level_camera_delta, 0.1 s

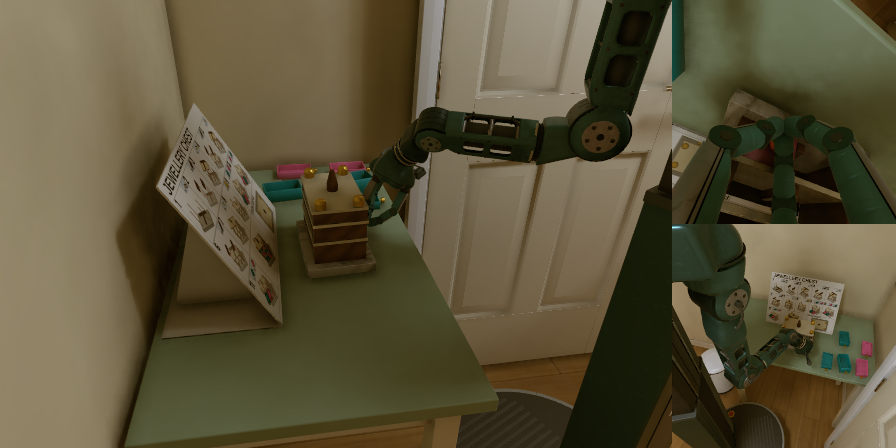R 65 488 892, -43 90 -8, 18 -1 -98, 0, tips 0 -8 153, 7 4 153, -6 4 153. Base. Camera 1331, 0 49 87, 100 1 0

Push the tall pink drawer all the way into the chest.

R510497502500500500501t500503498i494497496m505497496 B500500500
